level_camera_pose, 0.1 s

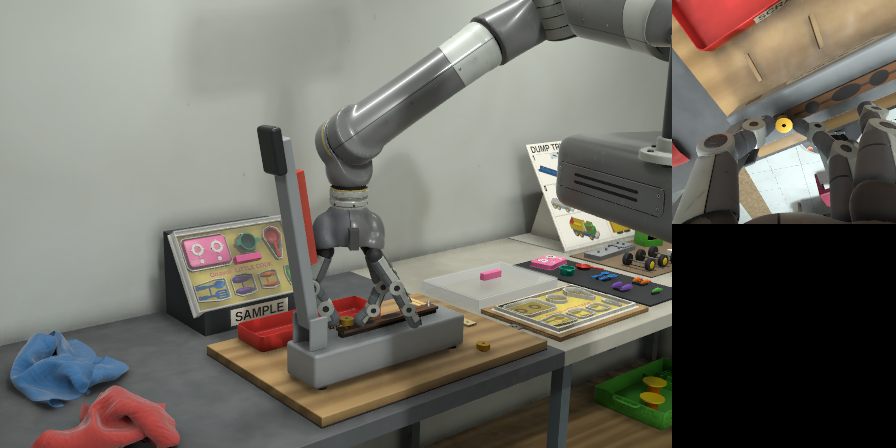R 20 428 1210, -1 100 0, 99 1 13, 22, tips 0 -24 175, 30 103 173, 0 22 178, -30 102 174. Camera 543, 0 23 97, 100 -1 0
R505607552499600500599501513022t500500500i500500500m500500500r500500500

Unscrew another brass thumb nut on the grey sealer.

R505607552499600500598501482028t500498500m500502500
